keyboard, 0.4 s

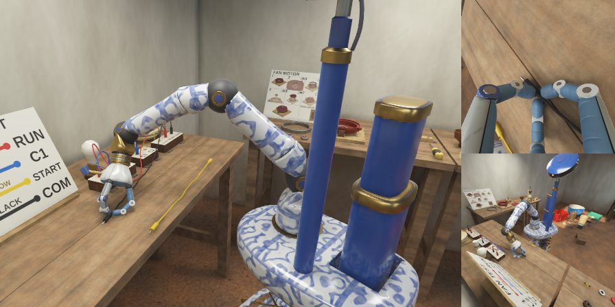R -334 534 779, -9 80 -60, 12 60 79, 12, tips 0 -13 133, 12 6 133, -13 7 132. Base. Camera 542, 1 39 92, 100 -3 0

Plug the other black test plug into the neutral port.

> f1 x8 thumb 0 -3 0 index -5 -3 0 middle 2 -1 0
